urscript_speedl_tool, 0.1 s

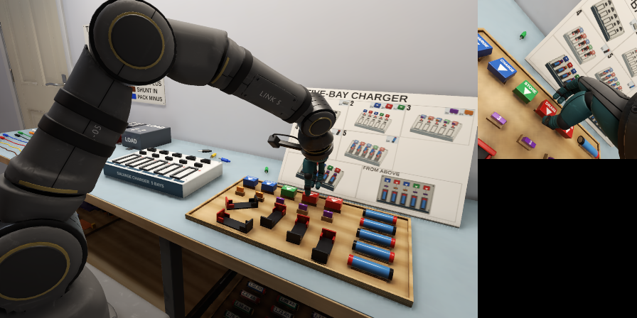R 180 261 571, 0 100 0, 52 0 85, 37, tips 13 15 105, 18 64 105, 4 65 105. Base. Camera 1130, 1 32 95, 100 -3 0

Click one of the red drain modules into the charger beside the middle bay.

speedl(in_tool([-0.004, 0.005, 0.036, 0.00, 0.00, 0.00]), a=5)
rq_move(136)
set_thumb([0.000, 0.000, 0.000])
set_index([0.000, 0.000, 0.000])
set_middle([0.000, 0.000, 0.000])
set_base([0.000, 0.000, 0.00])
